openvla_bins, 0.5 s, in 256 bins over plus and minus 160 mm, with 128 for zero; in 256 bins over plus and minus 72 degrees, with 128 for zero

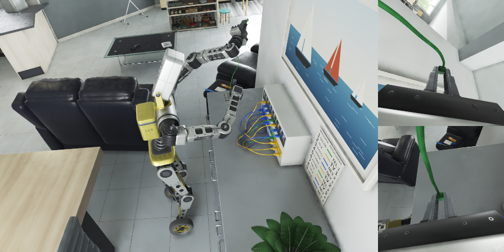R 292 -191 1690, -2 11 99, 98 -21 5, 15. L 315 -583 1372, 39 -85 36, -60 -53 -60, 15. Base. Camera 2114, -10 -74 -67

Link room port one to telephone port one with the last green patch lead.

138 153 85 96 130 84 0 129 142 137 120 130 131 0 128 128 128
